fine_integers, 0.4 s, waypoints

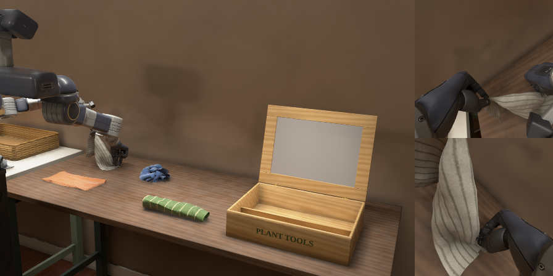R 675 40 837, -4 0 -100, 99 15 -4, 0, tips 13 35 125, 23 48 125, 7 51 126, -9 39 60, -21 39 54. L 669 182 996, 9 0 -100, -100 -1 -9, 0, tips 15 -38 125, 17 -51 126, 7 -45 62, -10 -43 56, -22 -42 51. Base. Camera -999 -1355 1538, 86 45 -25, 47 -88 2
67485,3970,83719,-20348,-23603,431,0,1339,3519,12496,2276,4774,12474,677,5098,12605,-945,3948,5950,-2060,3911,5402,66906,18221,99583,-21847,21647,-969,0,1502,-3827,12546,1665,-5103,12551,664,-4512,6244,-1014,-4342,5559,-2191,-4178,5083,0,0,0

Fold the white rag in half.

67466,3017,84783,-20322,-23493,655,0,1602,5315,11887,2221,4314,12270,558,4240,12147,-955,3960,5799,-2060,4011,5202,66967,18132,99580,-21817,21801,-970,0,1878,-7288,10861,2324,-1932,10812,665,-4514,6234,-1029,-4373,5540,-2116,-4079,5151,37,-33,-1
